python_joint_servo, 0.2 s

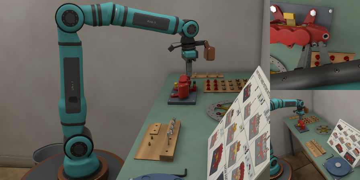R joints -21 1 105 0 74 10, 616 212 100, 0 0 -100, -19 98 0, 19. Camera 550 -1178 505, -15 94 -32, 99 12 -9
arm.servo_j([-0.364, 0.012, 1.839, 0.001, 1.291, 0.174])
arm.gripper.move(0.019)

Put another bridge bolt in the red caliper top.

arm.servo_j([-0.354, -0.001, 1.817, 0.001, 1.326, 0.173])
